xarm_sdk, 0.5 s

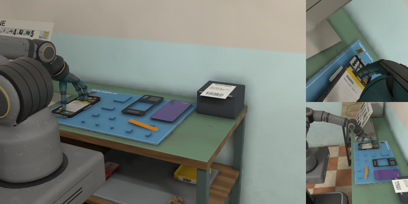R 479 232 846, -1 -11 -99, 100 0 -1, 81, tips 12 -11 103, 18 90 104, 3 90 105. Base. Camera -392 -516 1278, 82 44 -36, 46 -89 -3
arm.set_servo_cartesian([479.3, 231.9, 846.4, -179.5, 6.3, 90.1])
arm.set_gripper_position(850)
arm.move_thumb(12.4, -10.8, 103.1)
arm.move_index(17.8, 89.5, 103.8)
arm.move_middle(3.3, 89.6, 105.3)
base.move(0.0, 0.0, 0.0)

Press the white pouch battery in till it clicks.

arm.set_servo_cartesian([479.3, 230.7, 852.7, -179.8, 0.3, 89.6])
arm.move_thumb(12.4, -11.1, 102.8)
arm.move_index(17.8, 89.7, 103.7)
arm.move_middle(3.4, 88.9, 105.2)
base.move(-0.2, -0.1, 0.0)
